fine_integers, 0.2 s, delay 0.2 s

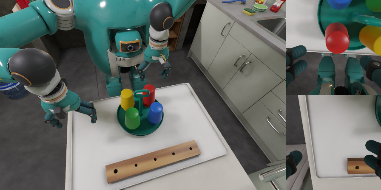R 427 -247 201, 0 0 -100, 0 100 0, 89, tips 0 -54 146, 12 52 147, -12 52 147. L 305 63 214, -2 0 -100, 0 -100 0, 75, tips 0 46 145, 12 -45 147, -12 -45 147. Base. Camera 683 -112 628, -57 20 -80, 28 96 4
42676,-24687,20060,76,-31370,-74,8897,0,-5358,14591,1152,5250,14663,-1152,5248,14684,30451,6295,21434,31390,-35,-236,7474,0,4641,14529,1152,-4543,14667,-1152,-4542,14666,0,0,0

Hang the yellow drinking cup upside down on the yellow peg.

42698,-24738,20148,74,-31372,-74,8999,0,-5379,14588,1152,5283,14661,-1151,5281,14682,30488,12084,23851,31444,-46,-236,7500,0,4646,14538,1152,-4505,14653,-1151,-4587,14664,-16,-8,0
